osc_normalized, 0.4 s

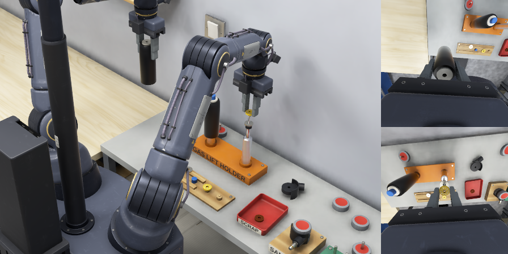R 560 -80 237, 0 0 -100, 0 -100 0, 26. L 443 236 353, 0 -1 -100, -1 -100 1, 50. Base. Camera -648 -991 1240, 59 56 -58, 70 -72 1

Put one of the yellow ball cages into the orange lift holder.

[0.002, 0.000, -0.037, 0.000, 0.000, 0.000, 1.00, 0.000, 0.000, 0.000, 0.000, 0.000, 0.000, 0.28, 0.000, 0.000, 0.000]
